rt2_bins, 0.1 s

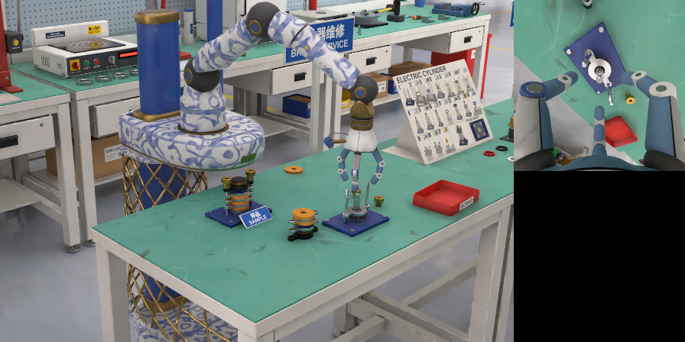R 603 95 127, 0 0 -100, -50 86 0, 71, tips 0 -44 147, 38 22 146, -38 22 146. Base. Camera 1773 -1375 848, -68 64 -35, 68 73 1

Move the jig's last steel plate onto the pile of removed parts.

0 128 128 119 128 128 128 126 128 128 128 128 128 128 128 128 128 128 128 128
